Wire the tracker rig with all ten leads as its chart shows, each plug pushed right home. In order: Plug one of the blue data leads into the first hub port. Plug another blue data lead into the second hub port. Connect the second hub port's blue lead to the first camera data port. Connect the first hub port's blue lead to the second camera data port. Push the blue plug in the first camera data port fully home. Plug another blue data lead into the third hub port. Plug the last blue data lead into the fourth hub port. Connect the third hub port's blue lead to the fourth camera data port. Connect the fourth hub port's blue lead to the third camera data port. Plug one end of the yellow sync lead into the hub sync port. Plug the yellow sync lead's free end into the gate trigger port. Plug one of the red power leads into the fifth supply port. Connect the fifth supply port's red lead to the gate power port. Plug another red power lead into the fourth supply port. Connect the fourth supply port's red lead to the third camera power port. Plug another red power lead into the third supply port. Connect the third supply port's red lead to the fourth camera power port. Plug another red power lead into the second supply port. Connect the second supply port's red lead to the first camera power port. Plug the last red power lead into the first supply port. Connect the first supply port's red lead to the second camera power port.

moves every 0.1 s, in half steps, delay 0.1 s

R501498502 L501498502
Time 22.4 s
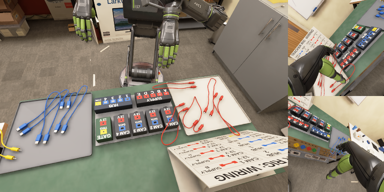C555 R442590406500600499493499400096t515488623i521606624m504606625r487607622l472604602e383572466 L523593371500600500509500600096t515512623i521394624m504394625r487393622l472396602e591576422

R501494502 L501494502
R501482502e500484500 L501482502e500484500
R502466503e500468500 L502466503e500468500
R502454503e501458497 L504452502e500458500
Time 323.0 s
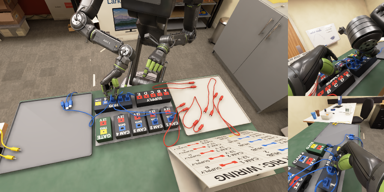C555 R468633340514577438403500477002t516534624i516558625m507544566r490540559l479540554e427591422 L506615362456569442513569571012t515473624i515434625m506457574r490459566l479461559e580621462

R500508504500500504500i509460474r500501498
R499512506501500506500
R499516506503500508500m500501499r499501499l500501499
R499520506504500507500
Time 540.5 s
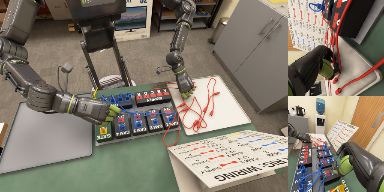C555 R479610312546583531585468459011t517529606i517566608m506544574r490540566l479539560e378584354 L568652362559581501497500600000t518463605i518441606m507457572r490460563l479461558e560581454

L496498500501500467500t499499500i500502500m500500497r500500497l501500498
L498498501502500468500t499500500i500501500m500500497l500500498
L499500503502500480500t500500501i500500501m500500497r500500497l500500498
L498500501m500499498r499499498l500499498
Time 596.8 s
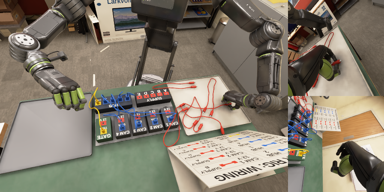C555 R449593300511578438593470479011t517529606i517566608m506544574r490540566l479539560e428564406 L621652346500600500529500404004t517469607i519444609m506455563r490457556l478458550e634572387

Lt499510500i498487499m500501505r500502504l500501504
Lt500504499i499490500m500500506r500501504l501503504
Lt500499500i499495500m500500506r500501507l501501504
L498496501m500500506
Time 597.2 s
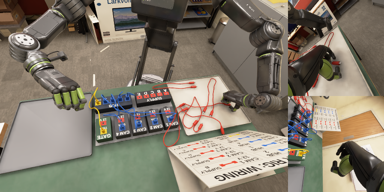C555 R449593300511578438593470479011t517529606i517566608m506544574r490540566l479539560e428564406 L621652346500600500529500404019t516478607i517432608m506456567r490459559l478460554e634572387

L498492501m500501505r500500504l500500502
L499486503m500501504r500500502l500500502
L499476503r500500502
L499464503l500500502e509480499
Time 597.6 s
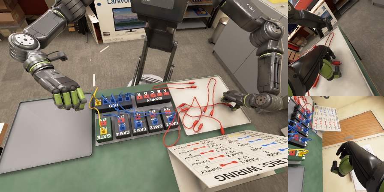C555 R449593300511578438593470479011t517529606i517566608m506544574r490540566l479539560e428564406 L621651346500600500529500404016t517475607i517431608m506456573r490459564l478460557e634572387

L498456504r500501501
L498454504
L499462503l501500501
L499474503
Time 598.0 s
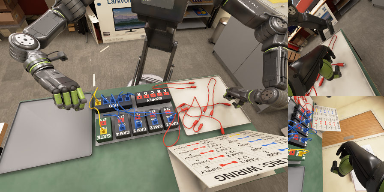C555 R449593300511578438593470479011t517529606i517566608m506544574r490540566l479539560e428564406 L621642346500600500529500404015t517474607i517431608m506457574r490460566l478460559e637566388

L498486501
Ll500501501
hold
hold
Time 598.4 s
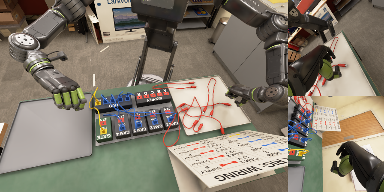C555 R449593300511578438593470479011t517529606i517566608m506544574r490540566l479539560e428564406 L621640346500600500529500404015t517474607i517431608m506457574r490460566l478461560e637566388

B499498502
B495490511
B489477525
B483464539
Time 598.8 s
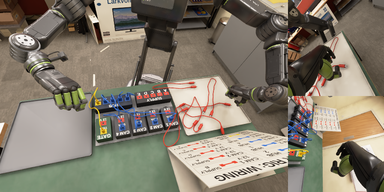C555 R451593299511578438593470480011t517529606i517566608m506544574r490540566l479539560e427564407 L621640348500600500530500405015t517474607i517431608m506457574r490460566l478461560e637566391

L493490511 B479454549
B477449554
B477450554
B480456549
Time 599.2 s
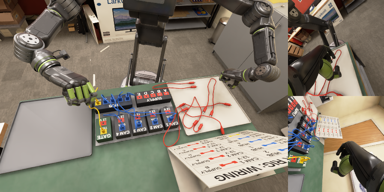C555 R457593305520578440595470493011t517529606i517566608m506544574r490540566l479539560e420564407 L620639377500600500543500410015t517474607i517431608m506457574r490460566l478461560e631565421

B484465539
B490478525
B496491510
hold
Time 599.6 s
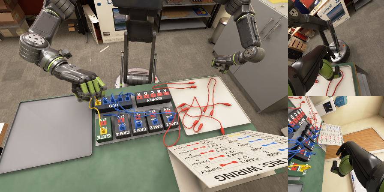C555 R464593310528578443595470505011t517529606i517566608m506544574r490540566l479539560e416564406 L617639401500600500554500416015t517474607i517431608m506457574r490460566l478461560e622566446

hold
hold
hold
hold
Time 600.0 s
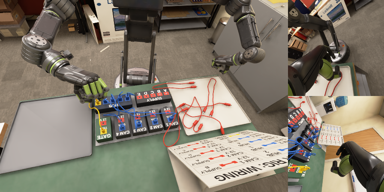C555 R466593309527578443595470505011t517529606i517566608m506544574r490540566l479539560e415564406 L618640400500600500554500416015t517474607i517431608m506457574r490460566l478461560e622566446

hold
hold
hold
hold
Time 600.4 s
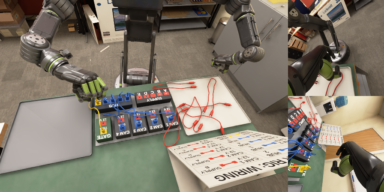C555 R465593309527578443595470505011t517529606i517566608m506544574r490540566l479539560e415564406 L617640400500600500554500416015t517474607i517431608m506457574r490460566l478461560e622566446

L499496498498494501500i500501500
L499494494498488501500t501497499i501503499m500500499r500500499l501500499
L500494486497478502500t500500499i500501500m500499500r500500501l501500500
L500496477496470505500t500498499i500502499m500500499r500499500l501500499
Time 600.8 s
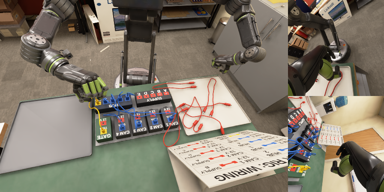C555 R465593309527578443595470505011t517529606i517566608m506544574r490540566l479539560e415564406 L618639399499600500558500418015t517474607i517432608m506457574r490460566l478461560e622566446

L501496476496468505500t500501500i500500501m500500501r500500501l500499500
L501494476496466505500t500498500i500502500m500500499r500500499l500500499
L500494477495464503500t500500501i500500501m500500501r500500501l500500501
L500494477495466503500
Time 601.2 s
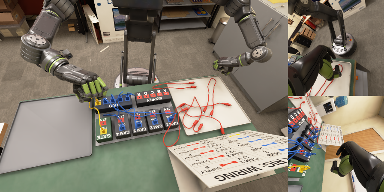C555 R465593309527578443595470505011t517529606i517566608m506544574r490540566l479539560e415564406 L618639393496600496575500434013t517473606i517433608m506457574r490460566l479461559e621567444

L501492476492466503500t500501500i500499500
L500494474492464503500
L501494476492464503500r500500499
L500494477494466501500l500500499
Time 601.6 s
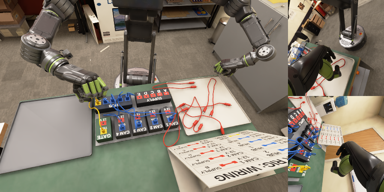C555 R465593309527578443595470505011t517529606i517566608m506544574r490540566l479539560e415564406 L619638387496599491590500457013t517473606i517433608m506457574r490460567l479461560e621567445

L500492477494466501500
L500494477492466503500
L500494474491466501500
L499494475493466500500
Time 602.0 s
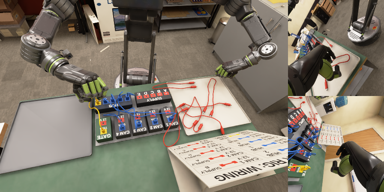C555 R465593309527578443595470505011t517529606i517566608m506544574r490540566l479539560e415564406 L619637381497599485598500482013t517473606i517433608m506457574r490460566l478461559e622567447

L499494475493466500500
L500494477493466500500
L499494475493464500500
L499494475492464498500e508484514
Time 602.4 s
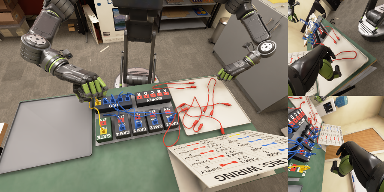C555 R465593309527578443595470505011t517529606i517566608m506544574r490540566l479539560e415564406 L619637375502598481600500508013t517473606i517433608m506457574r490460566l478461559e624566450

L499492475492466498500
L499492475492466498500
L499494475492466498500
L500494474493466497500
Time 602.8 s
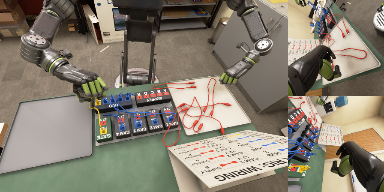C555 R465593309527578443595470505011t517529606i517566608m506544574r490540566l479539560e415564406 L620636368509597477593500538013t517473606i517433608m506456574r490460566l478461559e625562454

L500494474495466496500
L499494475494464494500
L498494473492464495500
L498494473492466495500
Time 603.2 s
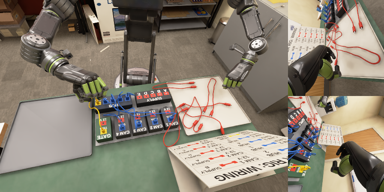C555 R465593309527578443595470505011t517529606i517566608m506544574r490540566l479539560e415564406 L621636363518596477581499558013t517473606i517433608m506457574r490460566l478461559e626561455

L499494475494466494500
L498494473495464496500
L498494473495464496500
L498494473496466493500
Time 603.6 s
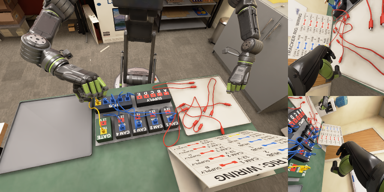C555 R465593309527578443595470505011t517529606i517566608m506544574r490540566l479539560e415564406 L621635356527594479563500578013t517473606i517433608m506457574r490460566l478461559e626560454

L498494473496466493500
L499494472497464495500
L499494472497464495500
L500492474496466493500
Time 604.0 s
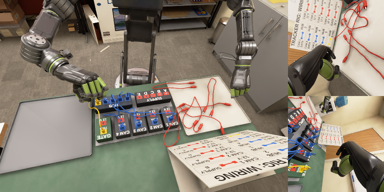C555 R465593309527578443595470505011t517529606i517566608m506544574r490540566l479539560e415564406 L621634350535592485541500591013t517473606i517433608m506457574r490460566l478461559e624563450

L498492482497474495500
L498494489498484497500
L500496496500492496500
hold
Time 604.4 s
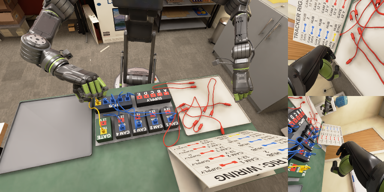C555 R465593309527578443595470505011t517529606i517566608m506544574r490540566l479539560e415564406 L622634346541591491522500598013t517473606i517433608m506456575r490460566l478461559e621567445

hold
hold
hold
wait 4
L498502504498500497500
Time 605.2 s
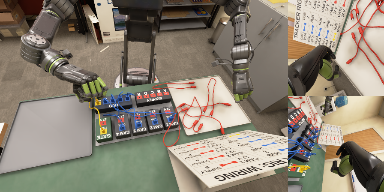C555 R465593309527578443595470505011t517529606i517566608m506544574r490540566l479539560e415564406 L622633345542591491521500598013t517473606i517433608m506456575r490460566l478461559e621567445

L498510504496500490500
L495520503496502482500e493512493
L493526504495502473500
L493530504493502469500
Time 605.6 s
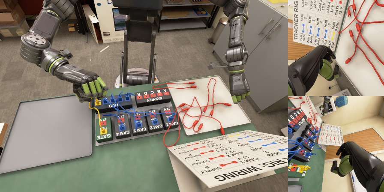C555 R465593309527578443595470505011t517529606i517566608m506544574r490540566l479539560e415564406 L622637346550586489522500598013t517473606i517433608m506456575r490460566l478461559e621568445

L493534504493502469500
L493534504493500469500
L493532504492500472500
L495528503494502478500
